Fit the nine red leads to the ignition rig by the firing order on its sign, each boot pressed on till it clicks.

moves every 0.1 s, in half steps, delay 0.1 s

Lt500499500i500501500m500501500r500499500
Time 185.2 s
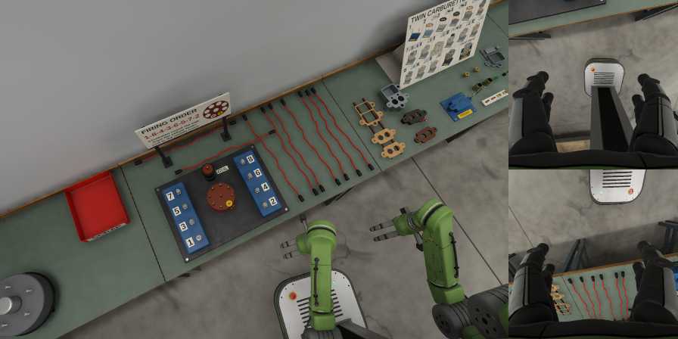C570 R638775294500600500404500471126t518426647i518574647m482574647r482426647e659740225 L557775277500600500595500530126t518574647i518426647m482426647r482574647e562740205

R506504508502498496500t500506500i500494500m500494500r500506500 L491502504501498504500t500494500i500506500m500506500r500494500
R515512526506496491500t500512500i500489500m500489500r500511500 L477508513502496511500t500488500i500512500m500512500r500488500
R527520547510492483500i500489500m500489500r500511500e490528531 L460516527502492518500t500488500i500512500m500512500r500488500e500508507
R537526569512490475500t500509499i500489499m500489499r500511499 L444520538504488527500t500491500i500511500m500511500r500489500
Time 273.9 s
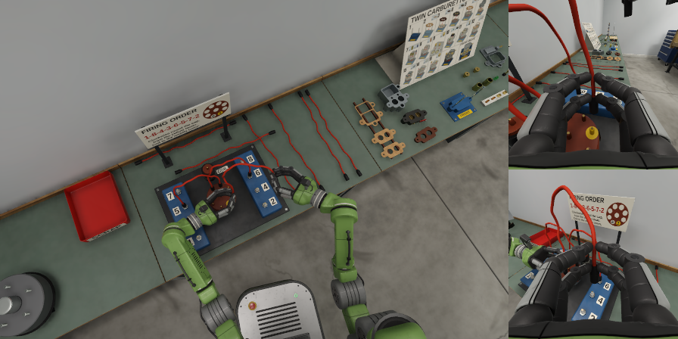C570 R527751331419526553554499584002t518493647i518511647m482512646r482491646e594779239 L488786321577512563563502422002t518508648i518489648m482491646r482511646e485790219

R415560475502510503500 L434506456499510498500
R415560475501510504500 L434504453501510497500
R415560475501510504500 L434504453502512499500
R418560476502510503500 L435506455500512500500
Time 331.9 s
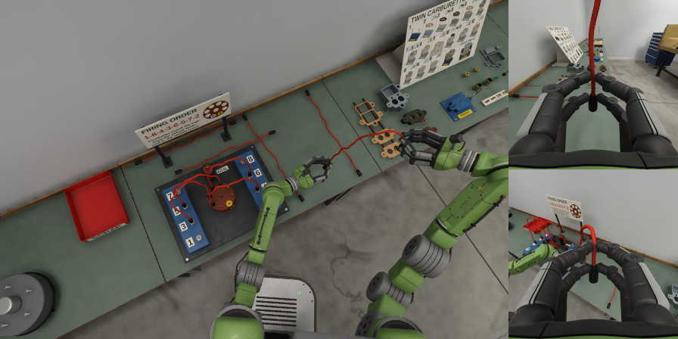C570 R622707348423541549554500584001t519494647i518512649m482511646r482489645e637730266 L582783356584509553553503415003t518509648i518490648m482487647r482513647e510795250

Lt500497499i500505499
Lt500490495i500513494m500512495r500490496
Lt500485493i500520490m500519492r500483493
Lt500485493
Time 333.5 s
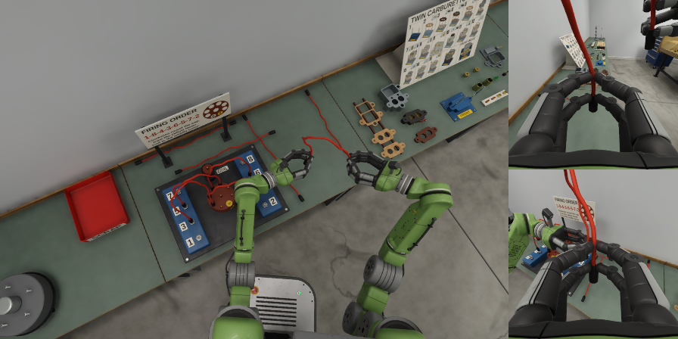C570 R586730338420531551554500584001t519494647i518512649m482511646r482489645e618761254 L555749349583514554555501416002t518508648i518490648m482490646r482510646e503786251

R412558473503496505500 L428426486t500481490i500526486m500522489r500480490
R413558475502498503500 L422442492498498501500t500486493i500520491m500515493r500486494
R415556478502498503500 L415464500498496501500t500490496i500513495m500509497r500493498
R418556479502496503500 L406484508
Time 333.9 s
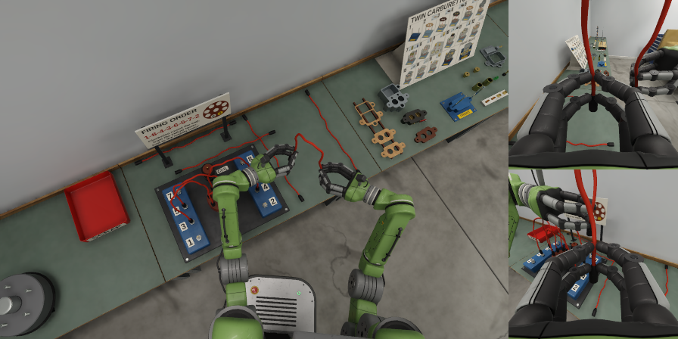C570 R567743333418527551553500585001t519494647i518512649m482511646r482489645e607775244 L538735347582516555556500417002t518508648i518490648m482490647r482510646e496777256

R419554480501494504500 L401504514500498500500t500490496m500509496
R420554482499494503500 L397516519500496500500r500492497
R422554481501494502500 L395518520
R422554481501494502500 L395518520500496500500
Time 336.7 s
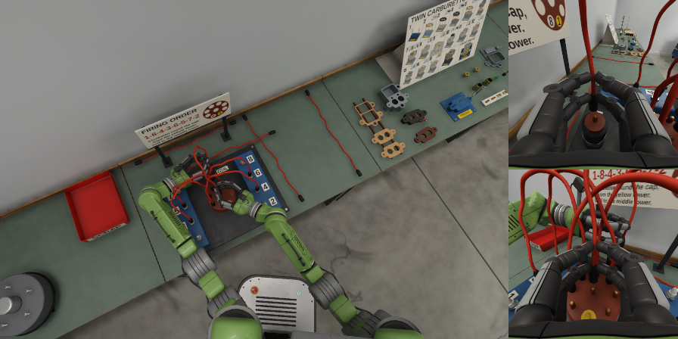C570 R478789329414517548549500587001t519494646i518512649m482511646r482489645e579792239 L461790359572517568569500427002t518508648i518490648m482490647r482511647e466783258

hold
Ri500462476
R502498499
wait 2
R503498498 L504496499
R506498498 L506496498
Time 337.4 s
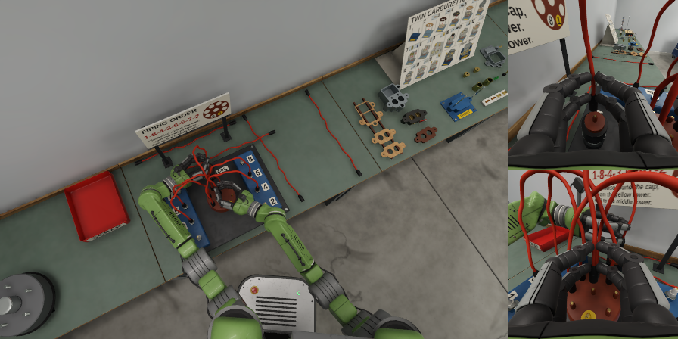C570 R478789329414517548549500587001t519495646i518512649m482511646r482489645e579792239 L461790359572517568569500427002t518508648i518490648m482490647r482511647e466783257

L506496498
hold
hold
R502510496 L501510494
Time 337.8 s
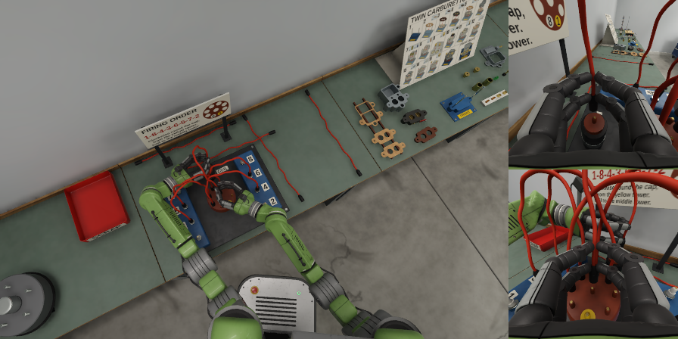C570 R478789329414517548549500587001t519495646i518512649m482511646r482489645e579793239 L462790359572517568569500427002t518508648i518490648m482490647r482511647e467783257

R504520495 L502520492
R501524494 L503522491r500493497
R502524496 L503520493i500514494m500505498r500495498
R502522496 L502520496t500489495i500515493m500507497r500493497
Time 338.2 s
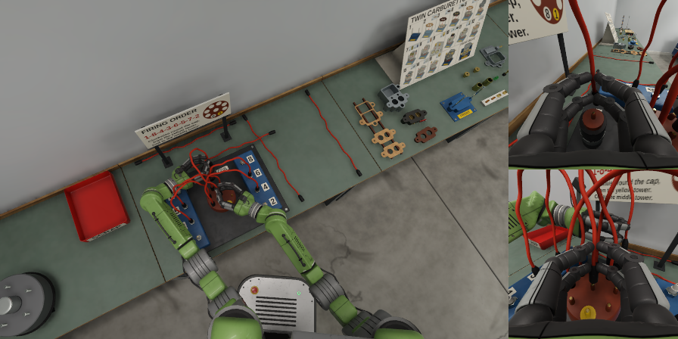C570 R478793329414517548549500587001t519495646i518512649m482511646r482489645e579794238 L462794358572517568569500427002t518508648i518490648m482494645r482507645e467785257

R502518496 L502518496t500488494i500517492m500508496r500492496
R504516495 L502516496t500487494i500518492m500509496r500491496
R507516495 L499514496t500486493i500519491m500510495r500490495
R507516495 L499508496
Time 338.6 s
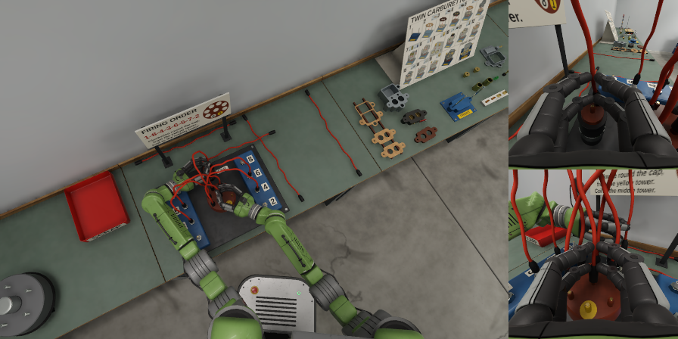C570 R479797328414517548549500587001t519495646i518512649m482511646r482489645e580795237 L462799358572517568569500427002t518508648i518490648m482495644r482507645e467786256

R505518494 L501508497t500484493i500521490m500512495r500488495
L502508499t500483492i500523489m500514494r500487494
Li500524488m500515493r500485493
Lt500481491i500526487m500516492r500484492
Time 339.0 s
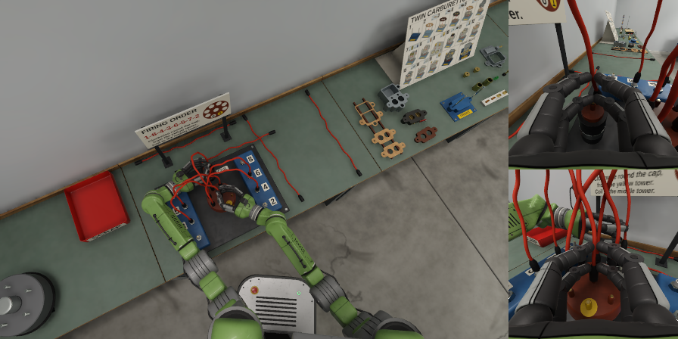C570 R479797328414515549549500587001t519495646i518512649m482512646r482489645e580796237 L462799357572517568569500427002t518508648i518490648m482495645r482507645e467786256

Lt500480490i500527486m500517491r500483491
Lt500480489i500528485m500518490r500481490
L503506498t500479488i500530483m500519489r500480489
R503512498t499526484i500457471m500464477r500533479 L503508498t500478488i500531482m500520488r500479488
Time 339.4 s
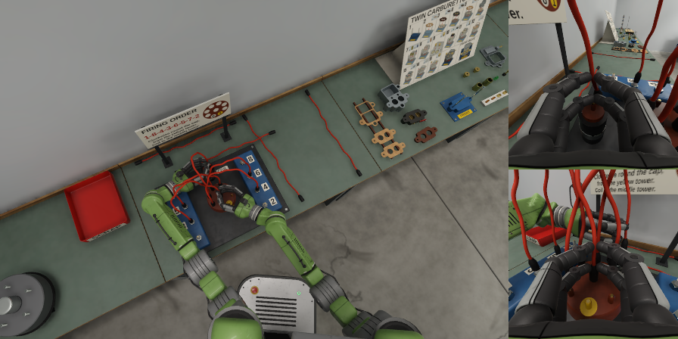C570 R479798328414516548549500587001t519495646i518512649m482512646r482489645e580796237 L462799358572517568569500427002t518508648i518490648m482496645r482507645e467786256

R503524498t499535474i500447455m500453463r500544465 L503516498t500477487i500532481m500521487r500478487
R505536497t499536473i500446452m500452461r500545463 L503526498t500476487i500533481m500522487r500477487
R505544497 L503532498t500476486i500534480m500523486r500476486
R503552498m500452460r500545463 L503534498t500475486i500535479m500524485r500475485
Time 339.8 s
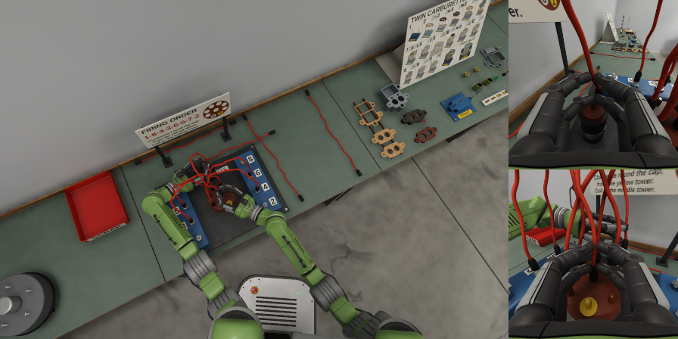C570 R479799328414514549549500587001t519495646i518512649m482511646r482490645e580797237 L462800357572516568569501427002t518507648i518490648m482496644r482506645e467786257

R503550498 L503532501
L504532502t499479489i500529484m500519490r500481490
Lt499484492i500523489m500513494r500487494
Lt499488495i500516493m500506497r500493497
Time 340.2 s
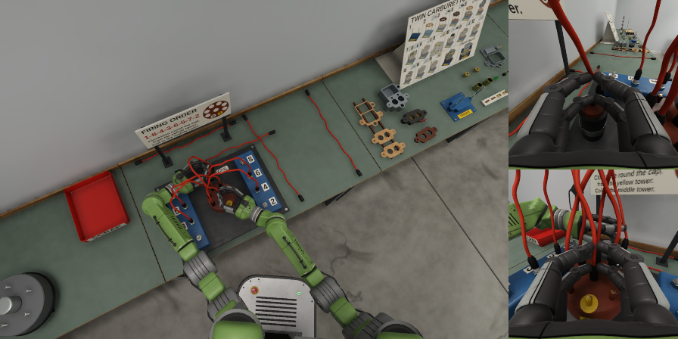C570 R479800327414513549549499587001t519495646i518512649m482512646r482490645e580798237 L461802357571515568569502428001t520507648i518491648m482496644r482507645e466786257

Lt499491496i500513495m500503499r500496499
Lr500495498
R501544502 L508528504t499489495i500515494m500505498r500493497
R501528502 L508518504t498488494i500516493m500507497r500492496
R503510501 L506506505t498487494i500517493m500508497r500491496
R503502501 L506500505t498486494i500519492m500510496r500490496
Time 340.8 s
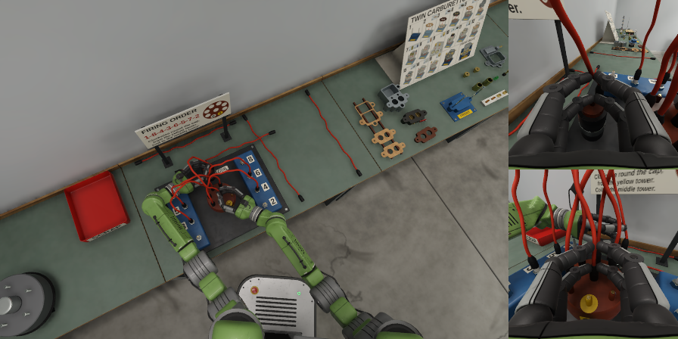C570 R479800327414515549549499587001t519495646i518512649m482511646r482490645e580797237 L461801357571516568569501428001t520508648i518491648m482495644r482507645e466787257

R503494501 L507496503i500518492r500491496
R503494498 Lt498486493i500520491m500509495r500490495
R503494498499500498500 L507502495t498485493i500521490m500511494r500488494
Lt498484492i500523489m500513493r500486493
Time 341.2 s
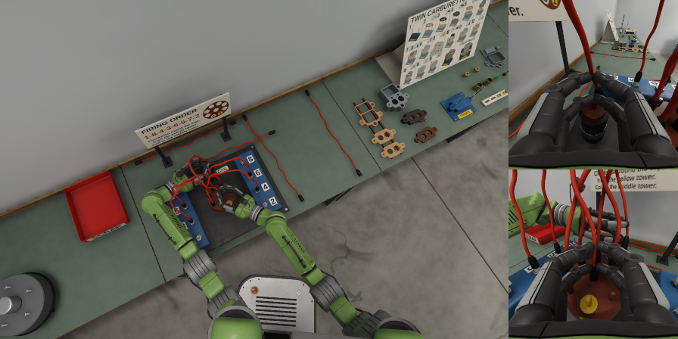C570 R479799328414517548549500587001t519495646i518512649m482511646r482490645e580796237 L461800358572517568569500427001t520507648i518490648m482496645r482507645e467786257

R503494498 Lt498483492i500524488m500514493r500485493
Lt498482491i500525487m500515492r500484492
Li500526486m500516491r500483491
Lt499482490
R503498498 L503502498t499489494i500518491m500509495r500490495
R503500498 L503500498t499504497i500501496m500494500r500504499
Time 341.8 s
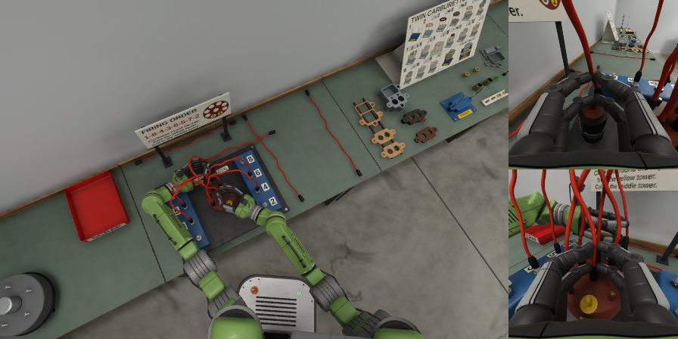C570 R479799328414517548549500587001t519495646i518512649m482511646r482490645e580796237 L461800358572517568569500427000t520507648i518490648m482496644r482506645e467786256

R503502498 L502498496t498514499i500489499m500484502r500514502
Lt498515499i500486499m500483502r500515502
Lt499513501i500486501
Lt500505501i500494501
